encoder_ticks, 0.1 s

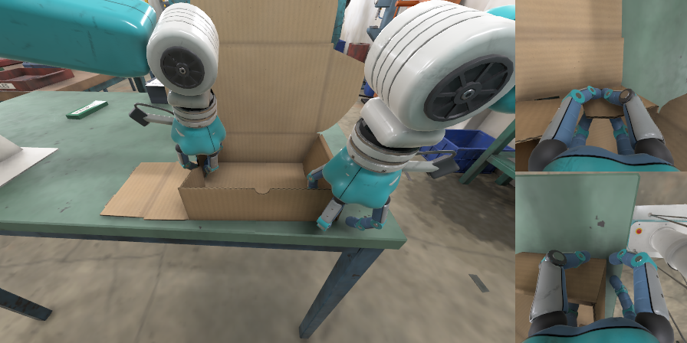R joints 58 39 -78 120 52 -87 -42, 354 -126 26, 18 0 -98, -68 72 -13, 43, tips 0 -29 121, 24 0 121, 0 27 121, -36 0 123. L joints 70 30 -82 96 55 -85 -53, 465 108 32, 28 15 -95, 69 66 31, 3, tips 0 8 123, 8 0 122, 0 -8 123, -7 0 122. Torso joints 485. Base. Head 0 40. Camera 161 0 268, 77 0 -64, 0 -100 0
2710,2496,1164,3413,2644,1061,1571,43,0,-29,121,24,0,121,0,27,121,-36,0,123,2841,2390,1114,3144,2669,1086,1445,3,0,8,123,8,0,122,0,-8,123,-7,0,122,485,0,0,2048,2047,2503

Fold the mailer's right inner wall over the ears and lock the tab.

2706,2500,1167,3415,2644,1066,1571,31,0,-23,120,16,0,119,0,20,119,-22,0,120,2843,2381,1111,3126,2681,1081,1432,0,0,-18,103,-26,0,92,0,27,91,27,0,92,484,0,0,2048,2047,2502
